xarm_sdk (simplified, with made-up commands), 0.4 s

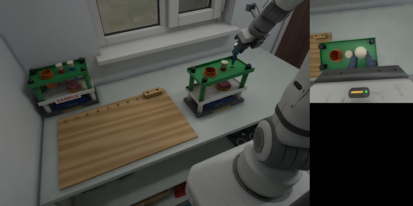R 470 -206 275, 48 -1 -88, -1 -100 0, 22. Base. Camera -70 375 674, 68 -25 -69, -38 -92 -5
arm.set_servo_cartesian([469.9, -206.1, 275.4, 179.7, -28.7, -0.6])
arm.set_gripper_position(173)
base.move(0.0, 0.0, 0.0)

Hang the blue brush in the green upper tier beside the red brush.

arm.set_servo_cartesian([470.1, -206.0, 265.2, 179.9, -28.3, -0.8])
arm.set_gripper_position(97)
base.move(-0.1, 0.0, 0.0)
